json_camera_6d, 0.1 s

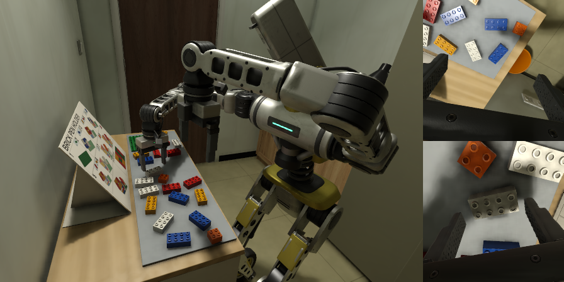R -226 91 880, -6 90 44, -75 25 -61, 76. L -38 13 558, -6 90 43, 59 39 -71, 110. Base. Camera 1331, 6 -90 -43
{"right": {"position": [-0.226, 0.091, 0.880], "rotation": [0.659, 0.368, -0.656, -0.750, 0.249, -0.613], "gripper": 0.076}, "left": {"position": [-0.038, 0.013, 0.558], "rotation": [0.808, -0.209, 0.551, 0.586, 0.386, -0.713], "gripper": 0.110}, "base": [0.000, 0.000, 0.000]}

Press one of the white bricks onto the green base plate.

{"right": {"position": [-0.225, 0.091, 0.879], "rotation": [0.659, 0.368, -0.656, -0.750, 0.246, -0.614], "gripper": 0.076}, "left": {"position": [-0.038, 0.012, 0.558], "rotation": [0.808, -0.209, 0.551, 0.586, 0.386, -0.713], "gripper": 0.110}, "base": [0.000, 0.000, 0.000]}
